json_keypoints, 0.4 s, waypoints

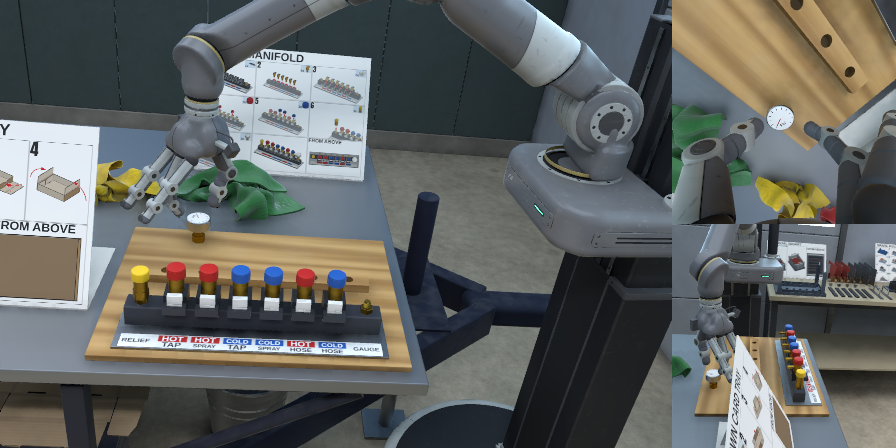R 731 -136 99, 5 4 -100, 82 57 6, 54, tips 0 -40 176, 30 124 157, 0 38 178, -30 125 157. Camera 699 988 707, -18 -85 -49, -98 15 10
{"arm": {"points": [724.9, -140.5, 218.8, 700.1, -157.5, 96.8, 761.0, -114.9, 101.2], "thumb": [0.0, -39.9, 175.9], "index": [30.3, 124.4, 157.3], "middle": [0.0, 37.9, 178.1], "ring": [-30.3, 124.8, 156.8]}}

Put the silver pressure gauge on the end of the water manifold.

{"arm": {"points": [722.0, -141.4, 193.2, 697.4, -158.9, 71.2, 758.9, -116.5, 75.7], "thumb": [0.0, -41.0, 176.0], "index": [30.3, 123.7, 157.4], "middle": [0.0, 37.9, 178.5], "ring": [-30.3, 124.7, 157.1]}}
